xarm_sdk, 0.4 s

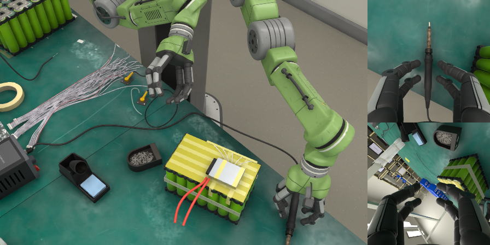R 469 13 208, 88 -19 -44, -14 77 -62, 32, tips 18 -24 147, 18 24 147, -18 24 147, -18 -25 146. L 682 334 39, 22 -7 -97, -30 -96 0, 33, tips 18 24 146, 18 -24 147, -18 -24 147, -18 24 147. Camera 1083 75 879, -62 -2 -78, -3 100 0
right.set_servo_cartesian([469.0, 12.7, 208.3, -125.2, 40.8, -127.3])
right.set_gripper_position(217)
right.move_thumb(18.4, -24.2, 146.9)
right.move_index(18.4, 24.0, 146.7)
right.move_middle(-18.4, 24.0, 146.7)
right.move_ring(-18.4, -24.6, 146.5)
left.set_servo_cartesian([682.4, 333.8, 39.2, 179.8, -13.4, -17.2])
left.set_gripper_position(220)
left.move_thumb(18.4, 24.3, 146.4)
left.move_index(18.4, -24.4, 146.8)
left.move_middle(-18.4, -24.4, 146.8)
left.move_ring(-18.4, 24.4, 146.8)

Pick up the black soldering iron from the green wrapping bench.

right.set_servo_cartesian([469.0, 12.7, 208.1, -125.2, 40.8, -127.3])
right.set_gripper_position(221)
right.move_thumb(18.4, -24.4, 146.9)
right.move_index(18.4, 24.1, 146.5)
right.move_middle(-18.4, 24.1, 146.5)
right.move_ring(-18.4, -24.9, 146.5)
left.set_servo_cartesian([682.5, 334.3, 16.3, 180.0, -13.5, -17.2])
left.set_gripper_position(56)
left.move_thumb(18.4, 10.9, 141.9)
left.move_index(18.4, -4.7, 139.8)
left.move_middle(-18.4, -4.7, 139.8)
left.move_ring(-18.4, 4.7, 139.8)
